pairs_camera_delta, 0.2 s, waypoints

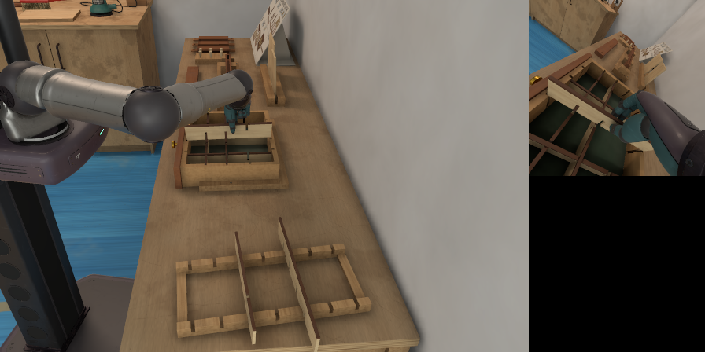R -97 -146 1293, -3 76 65, -8 -65 75, 1, tips 15 41 124, 24 56 125, 6 57 125, -10 41 58, -20 38 56. Base. Camera 724, 2 -82 -57

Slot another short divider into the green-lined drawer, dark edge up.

position x=+0 y=+4 z=+3 grip=-1 thumb thumb_x=+2 thumb_y=+21 thumb_z=-9 index index_x=-2 index_y=-9 index_z=-3 middle middle_x=-1 middle_y=-9 middle_z=-4 ring ring_x=+0 ring_y=+0 ring_z=-1 little little_x=+1 little_y=+0 little_z=+0 | base forward=+0 left=+0 turn_left=+0.0
